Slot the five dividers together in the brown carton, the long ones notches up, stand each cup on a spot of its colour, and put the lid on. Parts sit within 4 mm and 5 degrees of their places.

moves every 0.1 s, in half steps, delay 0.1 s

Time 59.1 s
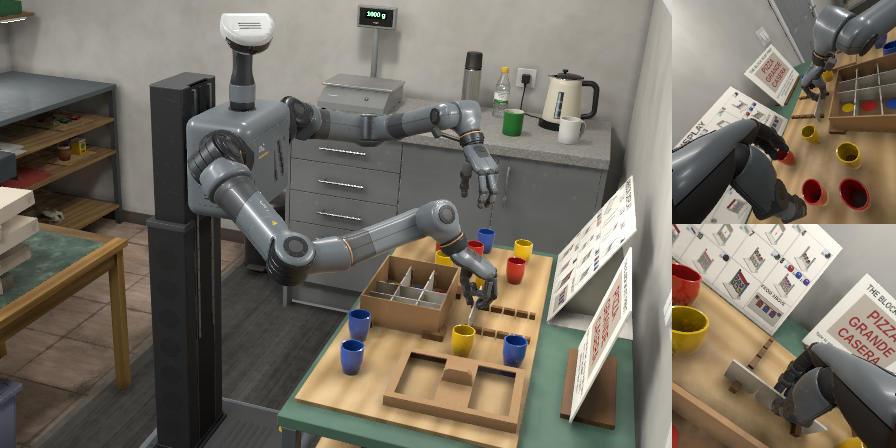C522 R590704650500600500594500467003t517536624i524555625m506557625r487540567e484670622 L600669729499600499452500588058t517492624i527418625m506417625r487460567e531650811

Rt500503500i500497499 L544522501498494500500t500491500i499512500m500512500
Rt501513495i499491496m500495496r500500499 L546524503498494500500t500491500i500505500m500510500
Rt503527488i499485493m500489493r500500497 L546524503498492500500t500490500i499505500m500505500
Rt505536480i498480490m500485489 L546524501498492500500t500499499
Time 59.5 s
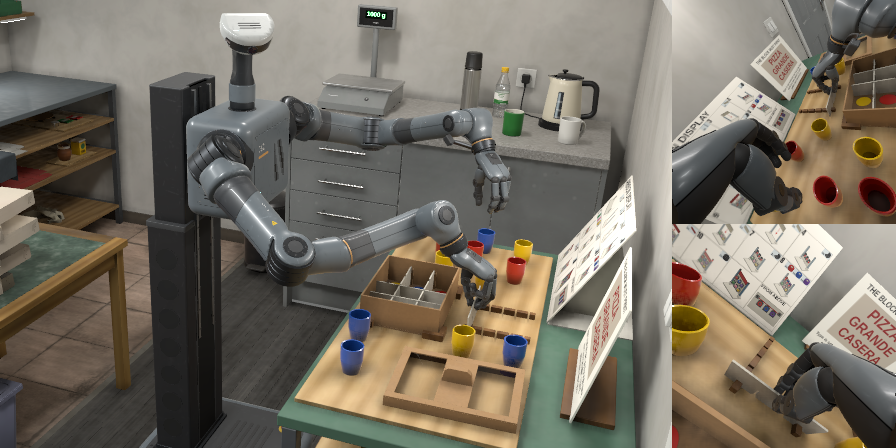C522 R591704650500600500594500467000t517538624i524553625m506553624r487540566e484670622 L609674729499600498448501585034t517481624i526429625m506431625r487460567e534652806

Rm500485491r500500497 L546524501498492500500t501487497i499510498m500507498r500500498
R498496500t506534482i498479491m500484491r500500497 L544524503498492500500t500497500i500502500m500502500r500501500
R500486500i498479490r500500497 L544524503498492500500t500490498i500504499m500504498r500500499
R500470500r500500497 L546524503498492498500t501481495i499508498m500509497r500500498
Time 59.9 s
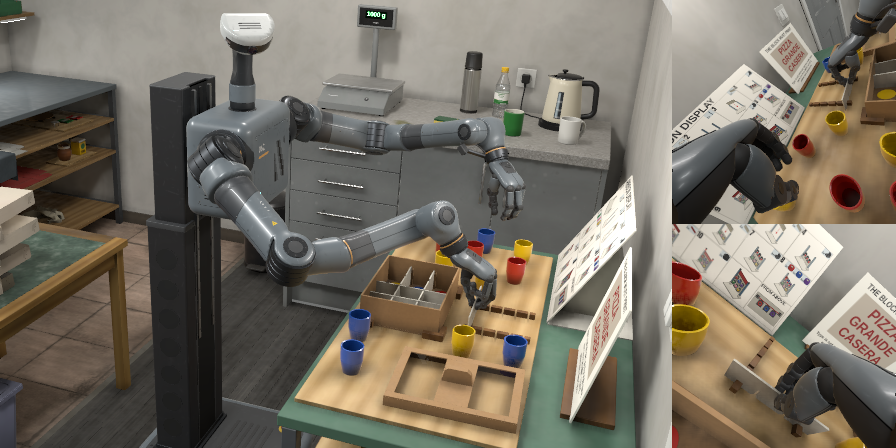C522 R591704650500600500594500467000t516540623i524553625m506553624r487540562e485670622 L619679729498600496443502582021t518472623i525435624m506435624r487460566e536653800

R496444502 L546524501498492498500t499502501i500498501m500498501r500500501
R494426504500496502500r500500497 L544524501498494500500
R490430508500486500500 L544524503498494500500t499512503r500500502
R486448512500476500500 L544524503500492500500i500497500
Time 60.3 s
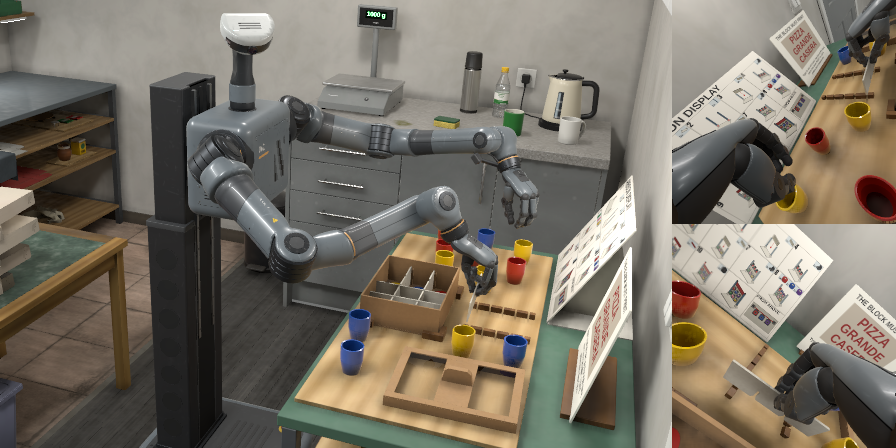C522 R590691650500600501595500469000t516539623i524552625m506553624r487540559e486666620 L629685729498600495439503579020t517471623i525434625m506434624r487460567e540653792

R482464514500468498500r500501499 L538524501500492500500
R480472516500464498500 L532522500498494498500
R476482518500462498500 L524520500498496498500
R476486520500462498500r500501499 L518516500500496498500
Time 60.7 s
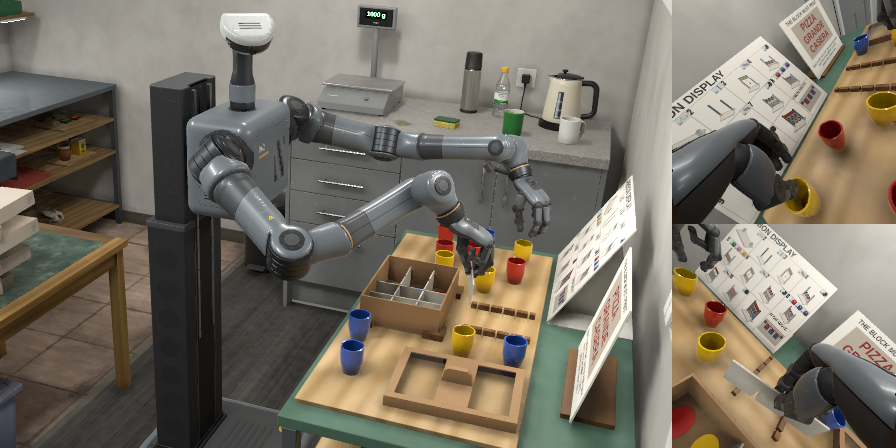C522 R586684654502600500600498493000t516539623i524552625m506553624r487541558e483664616 L637690730498600493435504576024t517473623i525433625m506433625r487460567e542652784

R474490522500462500500 L510514500
R472494522500464500500e482492482 L506510500500498500500
R472496524502462498500
R472498522502462498500
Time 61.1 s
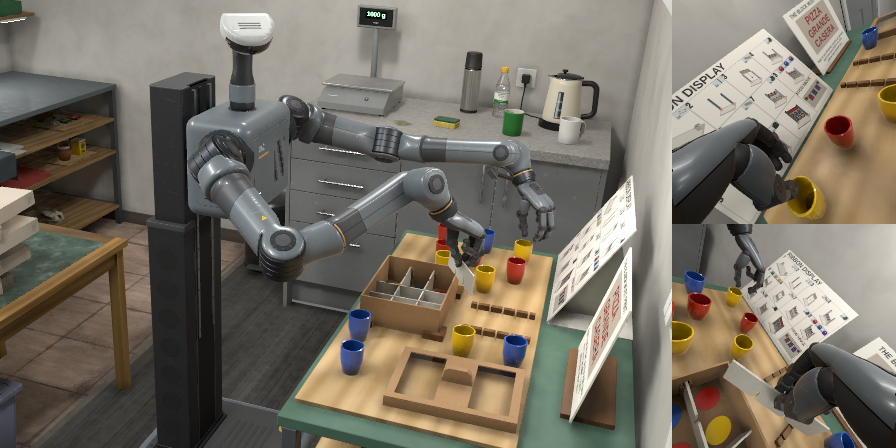C522 R580682658502600500598498521000t516539623i524552625m506553624r487542557e479663612 L639693730498600493434504575024t517473623i525433625m506433625r487460567e542652782

R472500522502464498500
R472500522502464498500
R474500522502462500500 L500500502
R474500522500462500500
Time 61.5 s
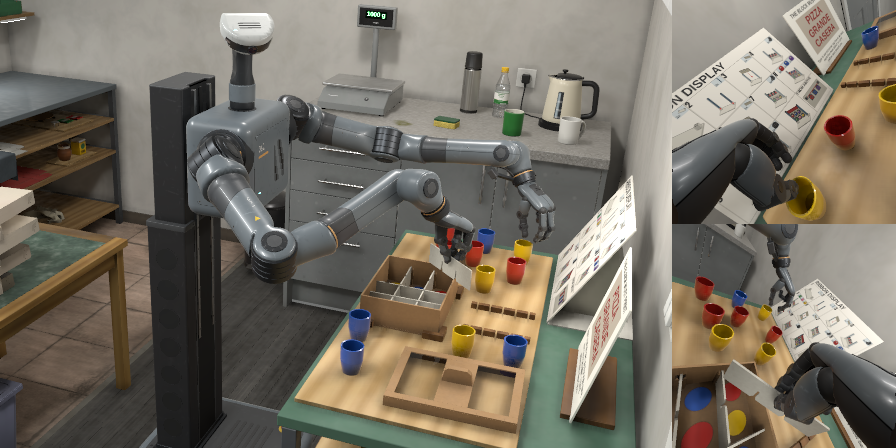C522 R575682663504600502590496544000t516539623i524552625m506553624r487542557e476663610 L639693730498600493434504575024t517473623i525433625m506433625r487460567e542652782

R472500522500462500500
R472500522502462500500
R474498522502462498500
R474500522502464498500
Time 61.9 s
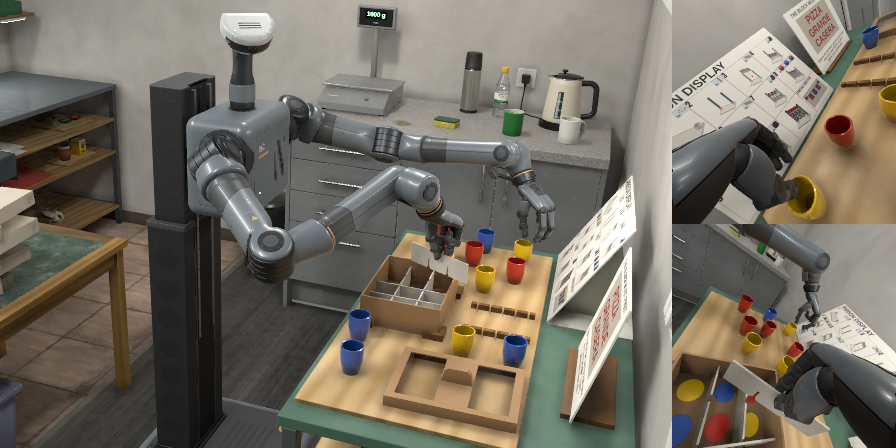C522 R568682668504600504571495571000t516539623i524552625m506553624r487542557e475663609 L639693730498600493434504575024t517473623i525433625m506433625r487460567e542652782

R472502522502464500500
R472502522502462500500
R474502520502464500500
R478504518502466500500t507534481m500485491r500501500
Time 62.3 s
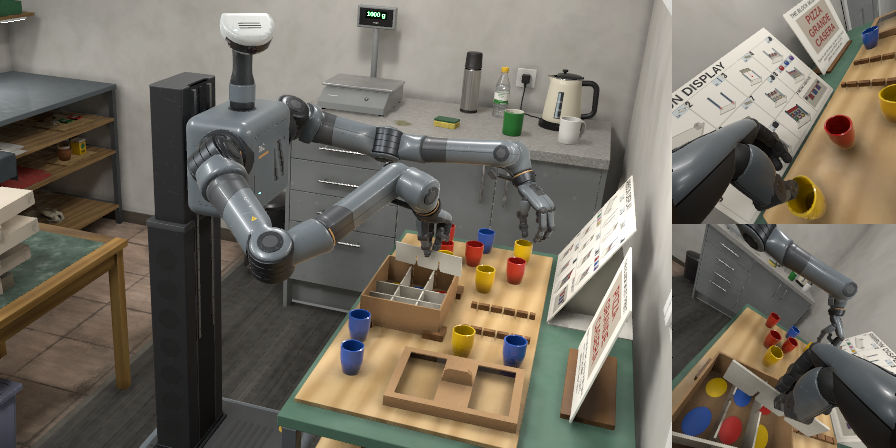C522 R563683673504600506548493587000t516539623i524552625m506553624r487542557e476663610 L639693730498600493434504575024t517473623i525433625m506433625r487460567e542652782

R484508514502474500500
R492510508502484500500
R496506502500492502500
R498502500
